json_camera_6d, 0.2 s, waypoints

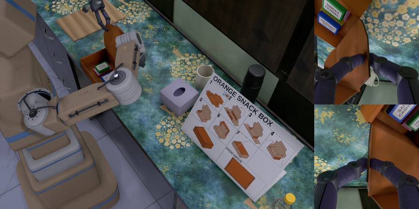R -98 -184 1435, -7 13 99, -88 -47 0, 0, tips 0 -4 144, 0 10 145. L -243 -374 1598, 39 88 25, 34 -39 85, 0, tips 0 6 145, 0 -9 145. Base. Camera 2006, 0 -60 -80
{"right": {"position": [-0.098, -0.184, 1.435], "rotation": [-0.462, 0.874, -0.148, -0.884, -0.468, -0.003], "gripper": 0.000, "thumb": [0.000, -0.004, 0.144], "index": [0.000, 0.010, 0.145]}, "left": {"position": [-0.243, -0.374, 1.598], "rotation": [-0.856, 0.249, 0.454, 0.338, -0.395, 0.854], "gripper": 0.000, "thumb": [0.000, 0.006, 0.145], "index": [0.000, -0.009, 0.145]}, "base": [0.000, 0.000, 0.000]}

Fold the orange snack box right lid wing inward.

{"right": {"position": [-0.112, -0.194, 1.440], "rotation": [-0.552, 0.821, -0.147, -0.833, -0.535, 0.137], "gripper": 0.000, "thumb": [0.000, 0.012, 0.136], "index": [0.000, -0.014, 0.132]}, "left": {"position": [-0.242, -0.373, 1.598], "rotation": [-0.859, 0.247, 0.449, 0.328, -0.407, 0.853], "gripper": 0.000, "thumb": [0.000, -0.010, 0.136], "index": [0.000, 0.014, 0.132]}, "base": [0.000, 0.000, -0.001]}
